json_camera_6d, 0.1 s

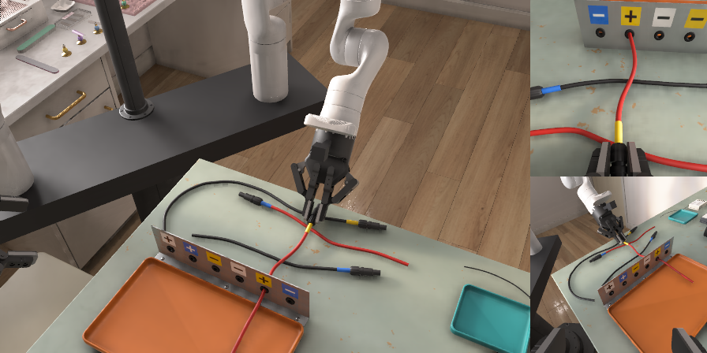R -330 74 726, 76 10 65, 39 73 -57, 85. L 93 60 987, -26 97 0, -91 -25 32, 14. Camera 773, -6 -71 -70
{"right": {"position": [-0.330, 0.074, 0.726], "rotation": [0.528, -0.679, -0.510, 0.386, 0.727, -0.568], "gripper": 0.085}, "left": {"position": [0.093, 0.060, 0.987], "rotation": [-0.308, -0.085, -0.948, -0.915, -0.247, 0.319], "gripper": 0.014}}

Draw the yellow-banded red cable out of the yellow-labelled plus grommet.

{"right": {"position": [-0.330, 0.074, 0.726], "rotation": [0.528, -0.679, -0.510, 0.386, 0.727, -0.568], "gripper": 0.085}, "left": {"position": [0.098, 0.039, 0.984], "rotation": [-0.307, -0.085, -0.948, -0.916, -0.246, 0.318], "gripper": 0.000}}
